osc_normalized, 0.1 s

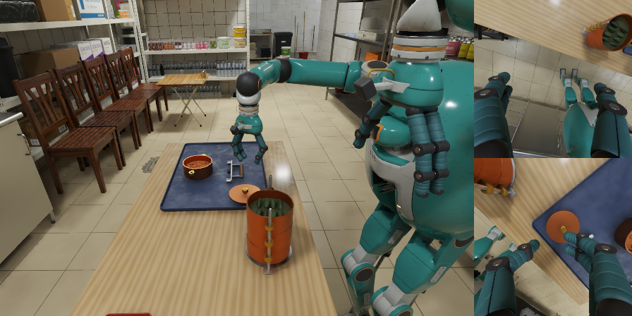R 514 -169 180, 1 1 -100, 66 -75 0, 37, tips 0 -30 146, 12 24 147, -12 24 147. L 424 291 387, 0 0 -100, -1 -100 0, 126, tips 0 75 145, 12 -74 147, -12 -74 147. Base. Camera 740 603 593, -21 -86 -46, -97 25 -3

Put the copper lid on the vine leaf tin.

[-0.003, -0.065, -0.116, -0.012, -0.001, -0.015, 0.57, 0.000, 0.060, -0.006, 0.000, -0.031, -0.006, 0.000, -0.031, -0.006, 0.000, 0.000, 0.000, 0.000, 0.000, 0.000, -1.00, 0.000, 0.000, 0.000, 0.000, 0.000, 0.000, 0.000, 0.000, 0.000, 0.000, 0.000, 0.000]
